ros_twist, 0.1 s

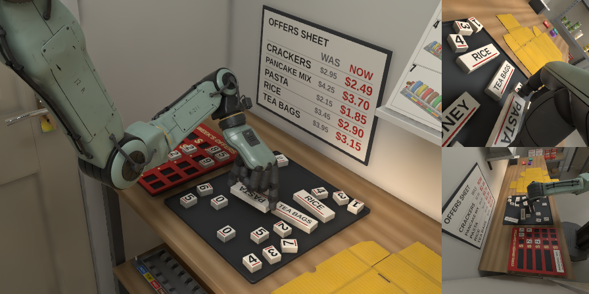R 525 159 56, -12 -7 -99, 42 -91 2, 74, tips 18 -8 149, 20 119 150, 8 53 84, -14 50 75. Camera 100 -685 775, 32 78 -53, 93 -36 2

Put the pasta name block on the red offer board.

twist: {linear: {x: -0.019, y: 0.145, z: 0.007}, angular: {x: 0.01, y: 0.00, z: 1.12}}
gripper: {position: 0.059}
thumb: {thumb_x: 0.000, thumb_y: 0.000, thumb_z: 0.000}
index: {index_x: 0.000, index_y: 0.000, index_z: 0.000}
middle: {middle_x: 0.000, middle_y: 0.000, middle_z: 0.000}
ring: {ring_x: 0.000, ring_y: 0.000, ring_z: 0.000}
